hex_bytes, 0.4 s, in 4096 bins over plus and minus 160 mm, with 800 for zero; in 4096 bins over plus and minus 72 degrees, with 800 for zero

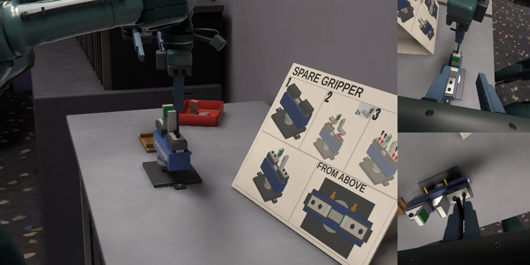R -42 352 1256, 0 100 0, 11 0 -99, 5. L -106 276 1407, 23 58 -78, -96 1 -27, 42. Base. Camera 541, 0 31 95, 100 0 0

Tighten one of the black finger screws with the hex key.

7F08238027FF801DAFFFF8008008008008008009D2800800800
